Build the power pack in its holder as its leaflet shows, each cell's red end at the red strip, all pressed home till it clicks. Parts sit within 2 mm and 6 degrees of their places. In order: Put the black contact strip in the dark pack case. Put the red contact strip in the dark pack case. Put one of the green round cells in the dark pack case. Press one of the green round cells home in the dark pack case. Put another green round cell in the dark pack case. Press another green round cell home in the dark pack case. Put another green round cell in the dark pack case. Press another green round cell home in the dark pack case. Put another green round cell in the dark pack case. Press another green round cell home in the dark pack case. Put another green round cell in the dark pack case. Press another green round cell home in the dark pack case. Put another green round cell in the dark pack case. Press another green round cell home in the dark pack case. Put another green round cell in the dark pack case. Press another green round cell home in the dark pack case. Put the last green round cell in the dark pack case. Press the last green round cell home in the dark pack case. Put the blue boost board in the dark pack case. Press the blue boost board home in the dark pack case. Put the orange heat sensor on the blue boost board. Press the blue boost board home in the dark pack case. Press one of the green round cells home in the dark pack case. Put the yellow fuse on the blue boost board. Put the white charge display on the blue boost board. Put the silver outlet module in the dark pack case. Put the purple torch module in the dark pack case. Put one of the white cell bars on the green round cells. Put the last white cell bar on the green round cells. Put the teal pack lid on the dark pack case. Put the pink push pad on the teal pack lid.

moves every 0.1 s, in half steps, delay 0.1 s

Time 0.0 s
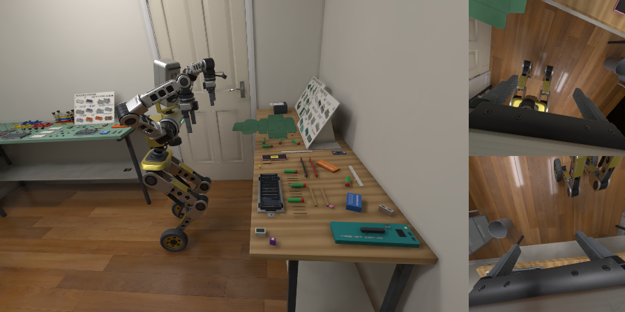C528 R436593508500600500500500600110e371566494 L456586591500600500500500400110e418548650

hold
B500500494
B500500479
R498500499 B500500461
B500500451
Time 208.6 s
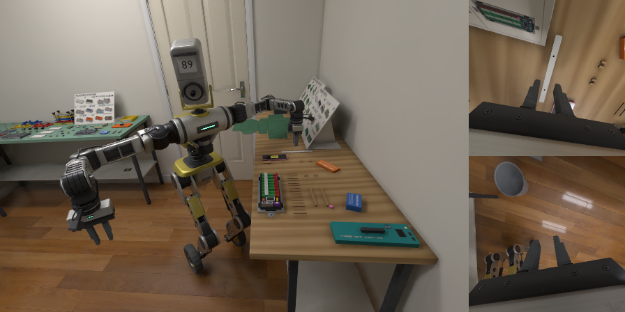C528 R380635379500600500409500458027e344594440 L570643542500600500491500400028e541599607

hold
hold
L506524499
L511548495500502500500
L510550497
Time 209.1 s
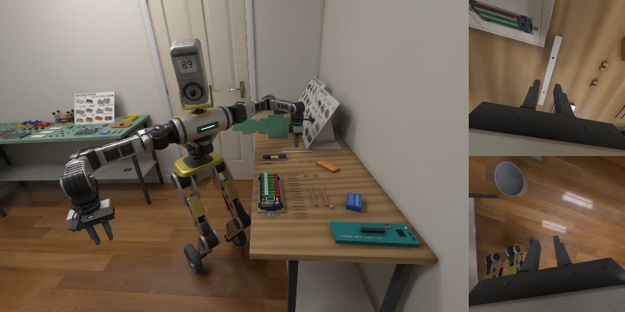C528 R380635379500600500409500458027e344594440 L571647541500600500491500400028e542599607

L507538497
L503524500
L501514498
hold
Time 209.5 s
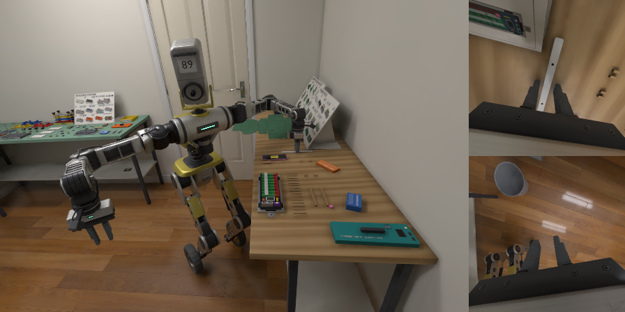C528 R380635379500600500409500458027e344594440 L572654541500600500491500400028e542598607

L500500500
L500498500500500500472
L500500500
hold
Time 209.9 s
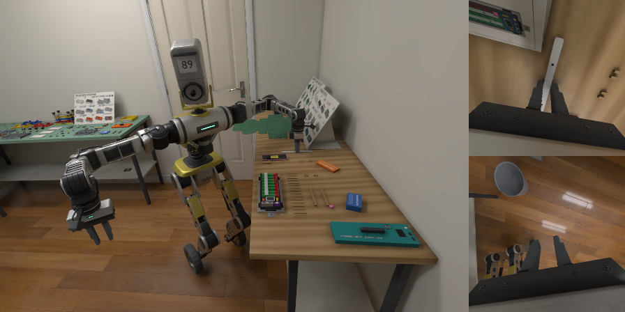C528 R380635379500600500409500458027e344594440 L572655541500600500491500400013e542598607

hold
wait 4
L500476500
L496450495500498500500e503508495
L486426475500494500500
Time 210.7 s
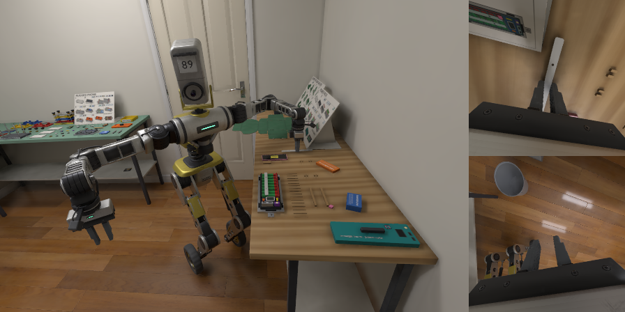C528 R380635379500600500409500458027e344594440 L572651541500600500491500400013e542598606

L473416452500488500500
L457438426502470501500
L446468403502454501500
L438490393500442500500
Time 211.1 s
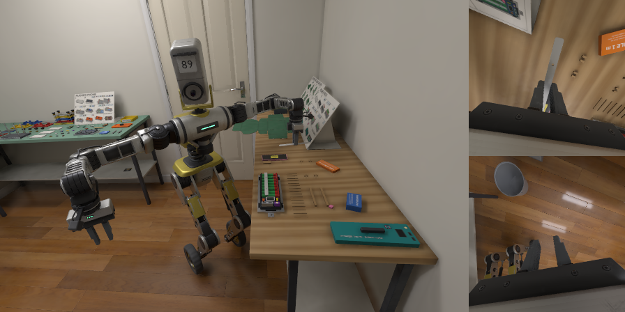C528 R380635379500600500409500458027e344594440 L565637528500600500507500400013e549596600

L437498392500436500500
L437500392499432502500
L438502390497430500500e541470387
L438502390497428500500
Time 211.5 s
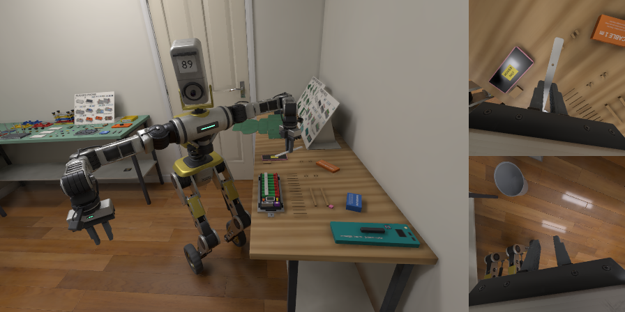C528 R380635379500600500409500458027e344594440 L552636505500600501552501415013e562590578

L438500390498428499500
L439500389498430499500
L439500389498432499500
L438500390497438500500e481476374
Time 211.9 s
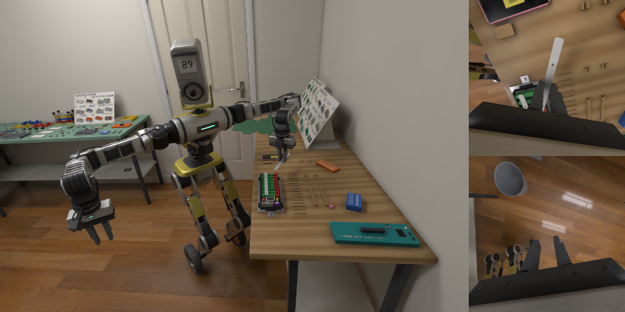C528 R380635379500600500409500458027e344594440 L539636481501600501588500452013e567585551

L438502393497446500500
L450516408497460500500
L462532429499472502500
L480536459499484502500
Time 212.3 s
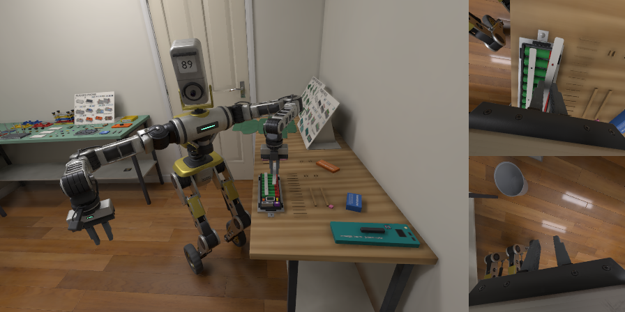C528 R380635379500600500409500458027e344594440 L526638460500600501599500485013e562581526

L493530483
L501520496498500499500
L503510500
hold
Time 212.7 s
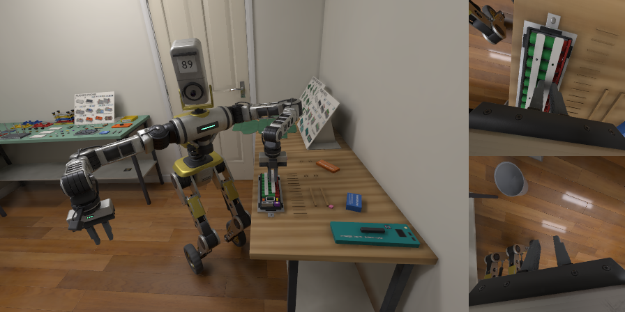C528 R380635379500600500409500458027e344594440 L525644457500600500599500489013e560584520

L500502500
hold
hold
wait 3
L500508500
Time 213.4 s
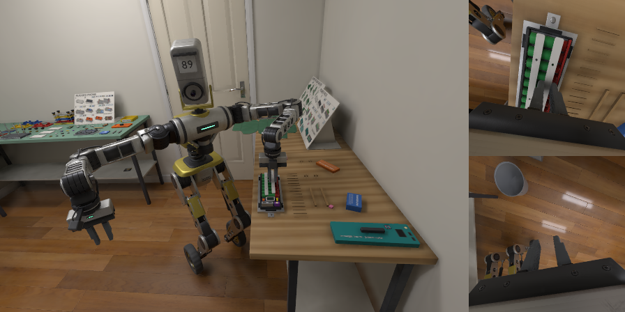C528 R380635379500600500409500458027e344594440 L525644457500600500599500489013e560584520

L500518500
L500518500
L501512498
hold
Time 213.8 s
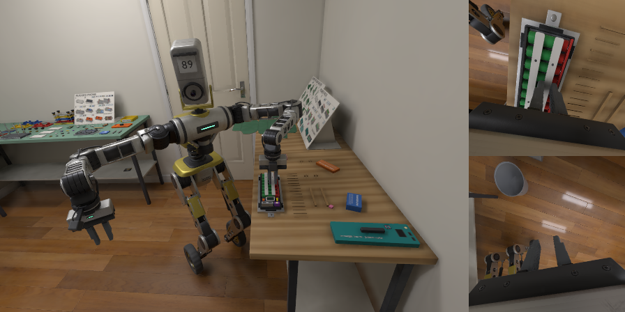C528 R380635379500600500409500458027e344594440 L525647456500600500599500489013e560586519

L502506501
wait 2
L502504501
L502502501500498500510
L502500501500498500507
hold
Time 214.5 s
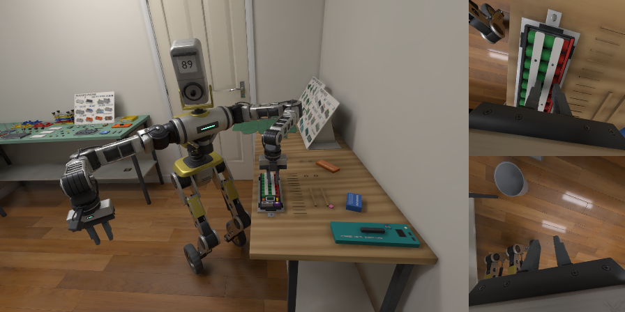C528 R380635379500600500409500458027e344594440 L525647456500600500599500490023e560586520

hold
L500496500
L503480502
L513462509500498500510
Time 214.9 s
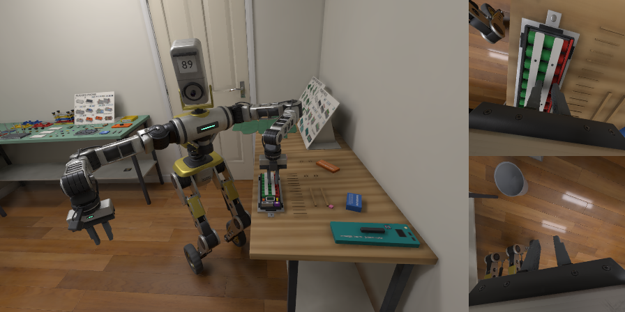C528 R380635379500600500409500458027e344594440 L525646457500600500599500490020e560586520

L540456530500480500500
L570464554500456500500
L587476568500438500500
L591484572502430501500e521496595
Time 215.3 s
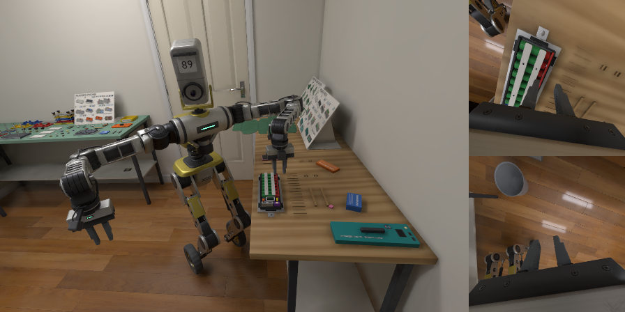C528 R380635379500600500409500458027e344594440 L536638465500600499599500512030e563583529

L591488572502430501500e513496592
L587490568501438498500
L570492554501456498500
L548494536500474500500
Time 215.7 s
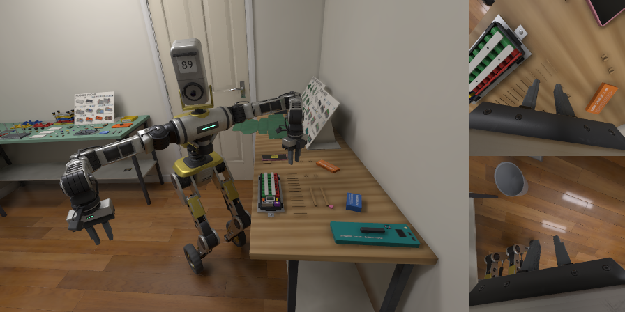C528 R380635379500600500409500458027e344594440 L554635480500600500582500557030e566583550

L525496517500488500500
L508498506
hold
hold
hold
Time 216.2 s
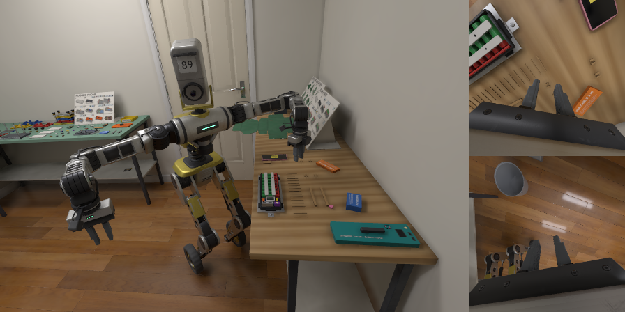C528 R380635379500600500409500458027e344594440 L559635483500600499577501563030e566584556

hold
L500502497
hold
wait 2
B500500495
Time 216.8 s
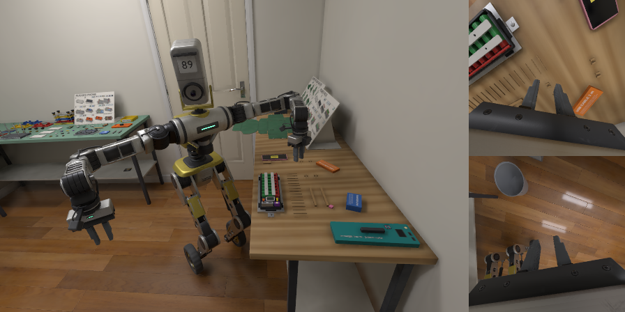C528 R380635379500600500409500458027e344594440 L559635483500600499577501563030e566584555

B500500481
R497500500 B500500466
L498498499 B500500459
B500500465
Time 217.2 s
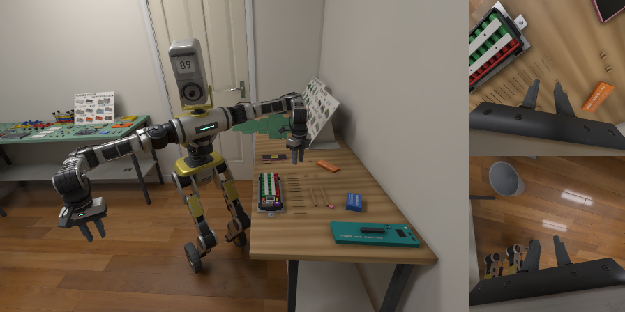C528 R369635384500600500406500465027e339594445 L556635475500600499582501558030e568584549

B501500481
R503500500 B507500491
B520500486
L501502498 B536499473
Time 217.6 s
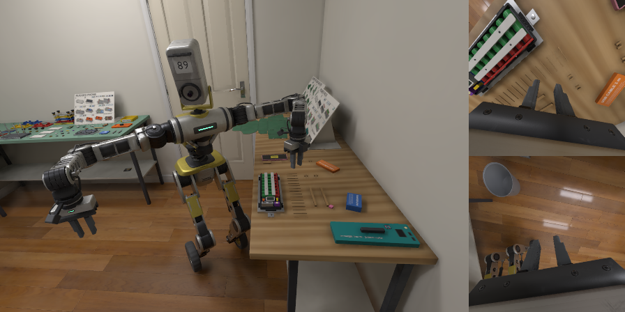C528 R362635387500600500404500470027e334594452 L553634467500600499585501553030e569584538

B548498462
R498502499 L500502497 B556498456
B558498454
B555498456
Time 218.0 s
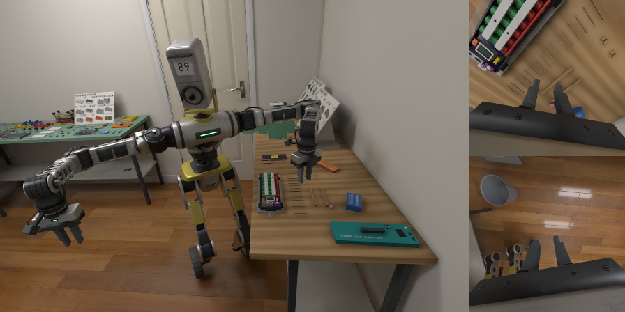C528 R354635377500600500402500482027e335594446 L554635434500600499590501543030e577584508

L498500499 B547498462
B535499471
L500498503 B521499483
R502498501
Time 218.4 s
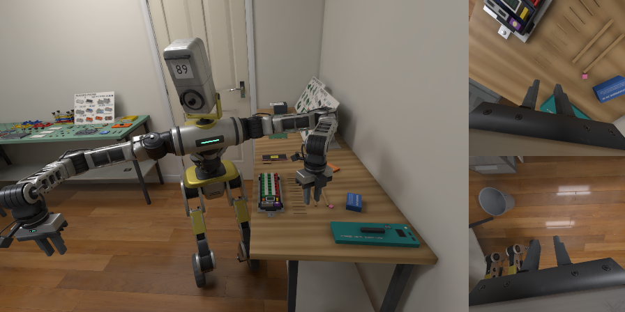C528 R347635370500600500400500492027e334594440 L551635406500600500594500533030e582584473

hold
hold
hold
hold
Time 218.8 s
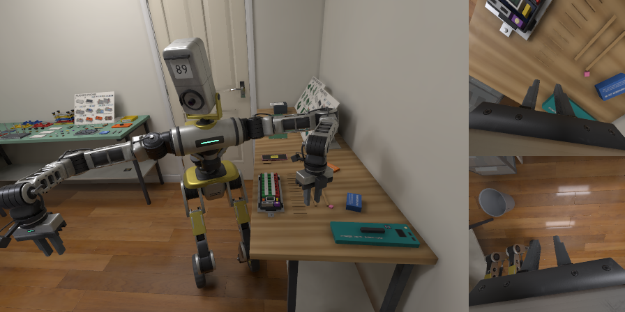C528 R347635370500600500400500492027e334594439 L551635405500600500594501533030e582584470

hold
L522502489500488500500
L550506474500472500500
L583510458500446500500
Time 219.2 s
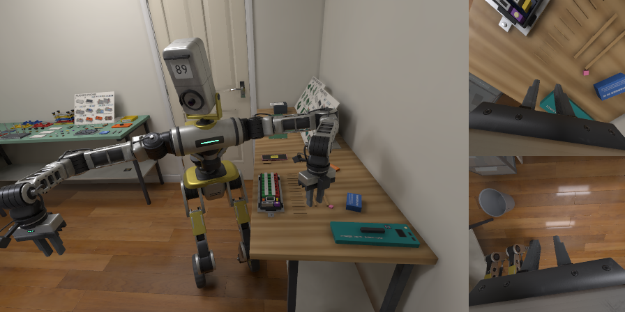C528 R346635370500600500400500492027e334594439 L554635404500600500592501539030e582584470

L604510446500420500500
L615512441500404500500
L615512441500400500500
L608514447501412498500
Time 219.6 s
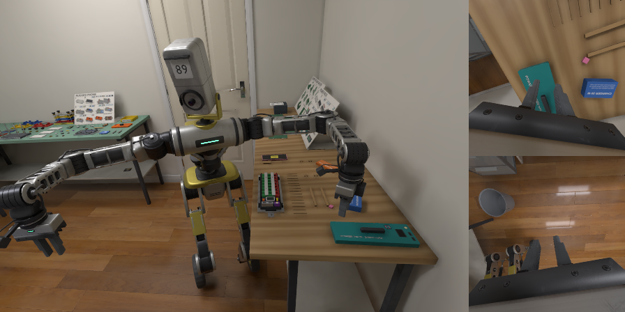C528 R347635369500600500400500492027e334594439 L576637392499600500554501584030e581585466

L594514453501432498500
L561520469500462497500
L528524485498484499500
L509520494498496499500
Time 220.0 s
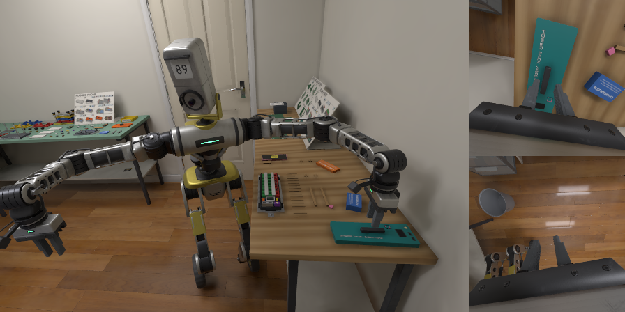C528 R347635369500600500400500492027e334594439 L593641384499600500515500599030e576587455

L502512497
hold
hold
hold
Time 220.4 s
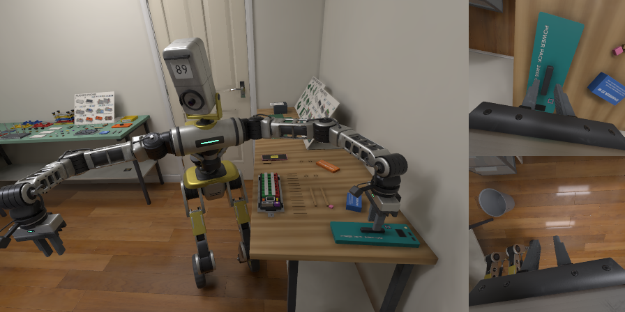C528 R347635369500600500400500492027e334594439 L593643384499600500514500599030e576588454

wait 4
L500500503
hold
hold
hold
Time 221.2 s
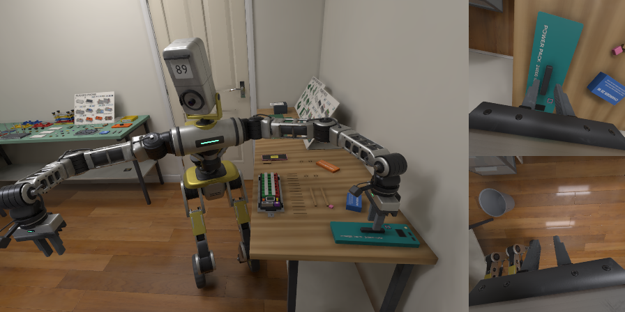C528 R347635369500600500400500492027e334594439 L594643384499600500514501599030e576588454

L500514500
L500528500
L500532500
L500524500
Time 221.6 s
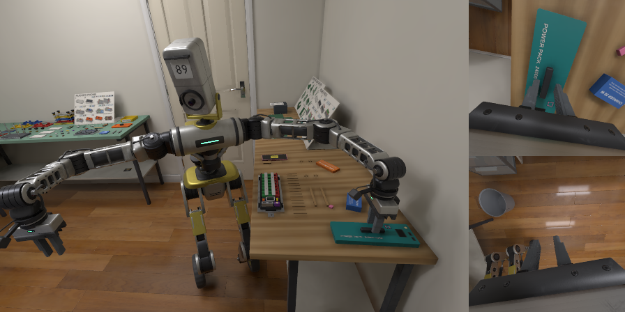C528 R347635369500600500400500492027e334594439 L594647384499600500514500599030e576589454

L500514500
L500506500
hold
L500502500500500500470
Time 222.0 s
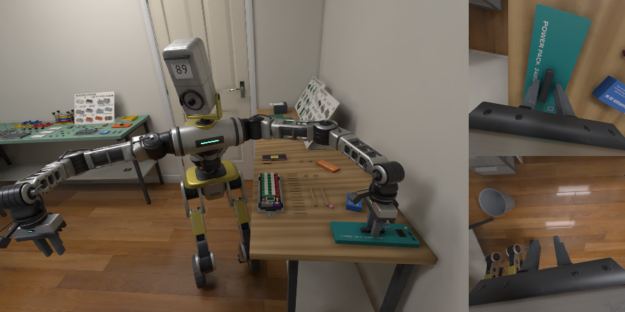C528 R347635369500600500400500492027e334594439 L593650384499600500514501599030e576591454

hold
hold
hold
hold
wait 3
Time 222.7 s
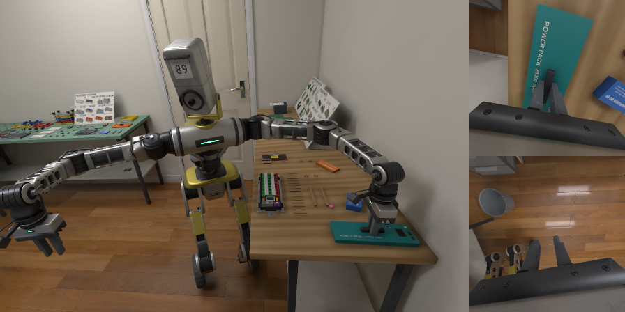C528 R347635369500600500400500492027e334594439 L593650384499600499514501599013e576591454

L500478500
L497454500501502498500e498474499
L481430509500506500500e505462511
L460420518500514500500
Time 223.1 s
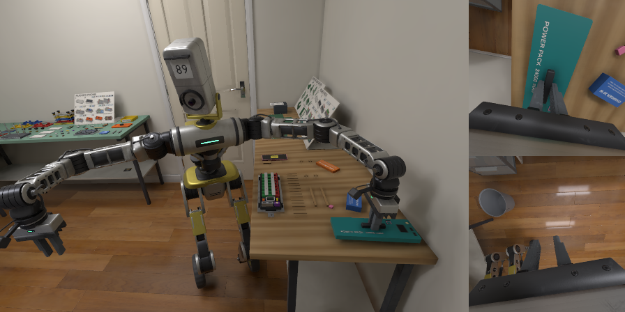C528 R347635369500600500400500492027e334594439 L593644384500600500516500599013e576588454

L434438534500530500500
L409466546500548500500
L399486554502560501500
L396488554502566501500
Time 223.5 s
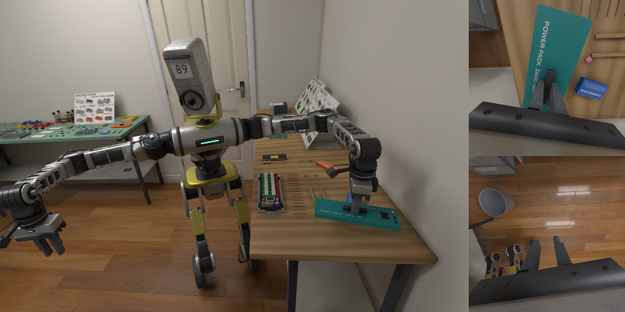C528 R347635369500600500400500492027e334594439 L577633392501600499541500591013e580583463

L397488552502562501500
L401490550502554501500
L422492538500538503500
L447496526500524503500
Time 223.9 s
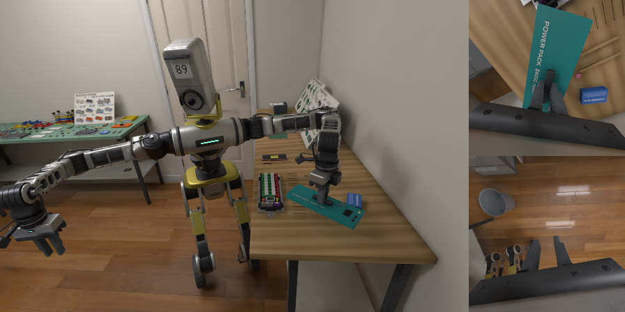C528 R347635369500600500400500492027e334594439 L556630403501600500575500566013e582583470

L472498515
hold
L498498499500500500500
hold
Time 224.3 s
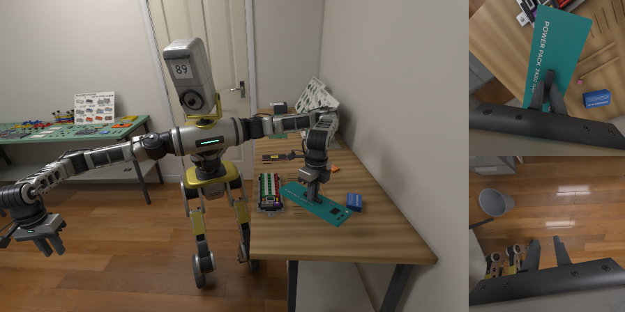C528 R347635369500600500400500492027e334594439 L551630406500600500580500560013e582583470

L500500500 B498500500
B490500500
B476500499
B461500498
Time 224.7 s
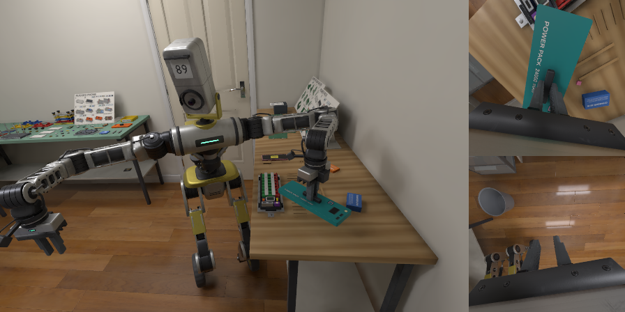C528 R346635372500600500400500492027e334594440 L550630408500600500580500560013e582583472

B452500497
B452500497
B460500498
B474500499
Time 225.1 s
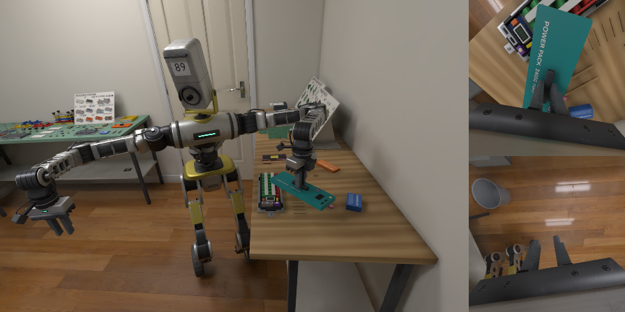C528 R340635392500600500400500493027e329594459 L545630427500600500580500560013e577583489

hold
hold
hold
hold
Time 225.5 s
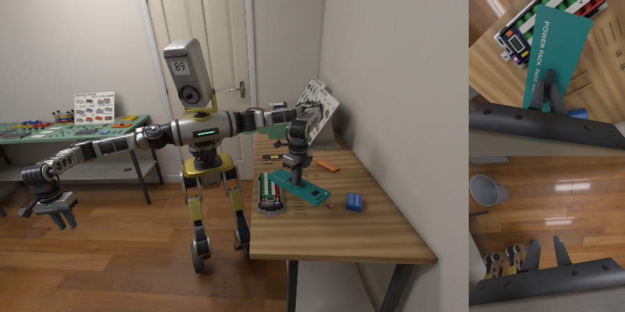C528 R339635396500600500400500493027e327594466 L544630430500600500580500560013e576583495

L499498502
hold
hold
L479502512500508500500
L454506527500520500500
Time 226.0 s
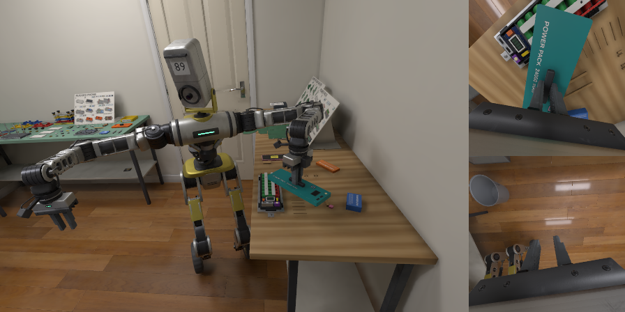C528 R339635396500600500400500493027e327594466 L543630430500600500581500559013e576583495

L427508541500538500500
L406510554500556500500
L393512562500568500500
L393514562502570501500
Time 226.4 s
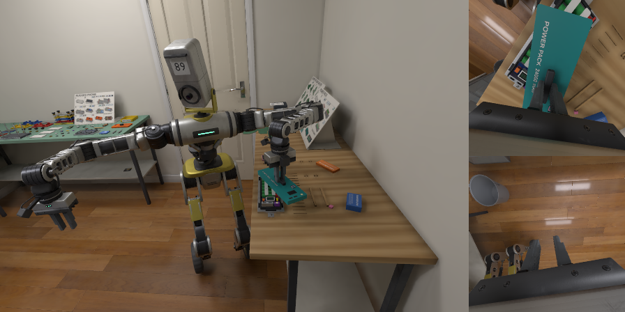C528 R339635396500600500400500493027e327594466 L526632440501600499596500530013e575583494

L405516555502558501500e479492456
L422520545502544501500e480490459
L452524527502524501500
L478524511
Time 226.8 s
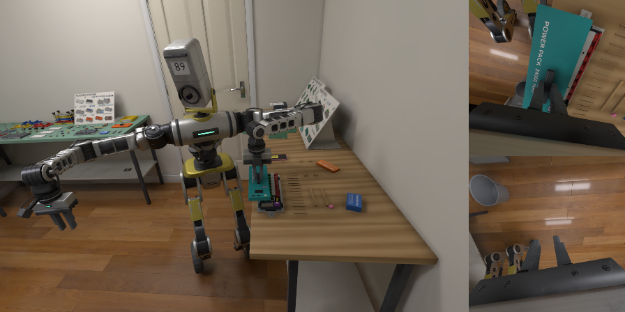C528 R339635396500600500400500493027e327594466 L507636451501600500600499490013e572581485

L493518503
L499510502
hold
hold
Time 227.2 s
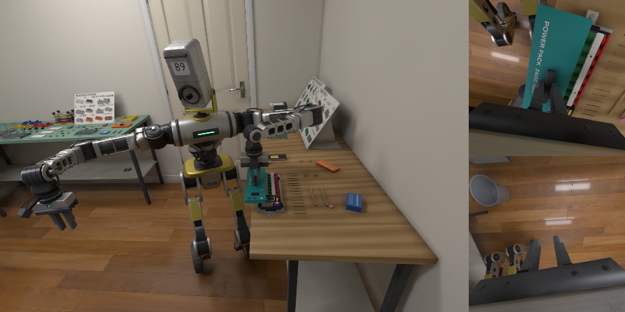C528 R339635396500600500400500493027e327594466 L506640452500600500599500490013e571582483

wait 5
L500500500
hold
L501500498
hold
hold
L500500500
hold
L503500500
L518500498
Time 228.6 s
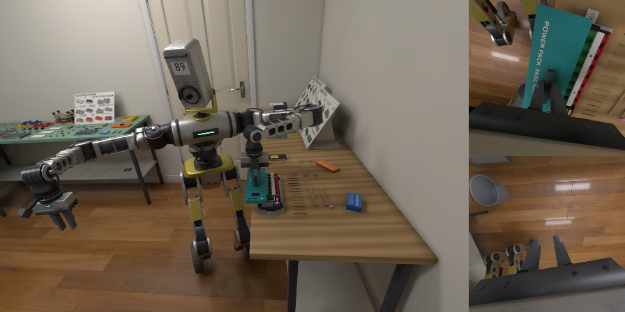C528 R339635396500600500400500493027e327594466 L506640451500600500599500490013e571583483

L538502498
L557502496
L564502496
L547506496
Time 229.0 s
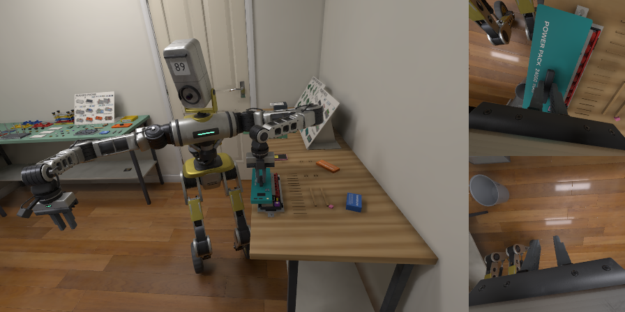C528 R339635396500600500400500493027e327594466 L513640451500600500599500490013e574584490

L526512498500500500500
L508512499
L500510500
L500506500
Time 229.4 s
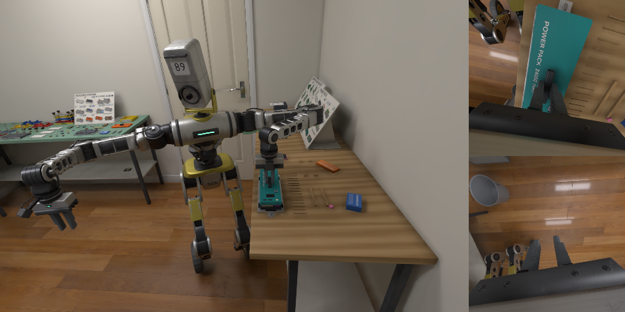C528 R339635396500600500400500493027e327594466 L520642450500600500599500490013e576587496

L503502500
L503504500
L498510499
L497508500
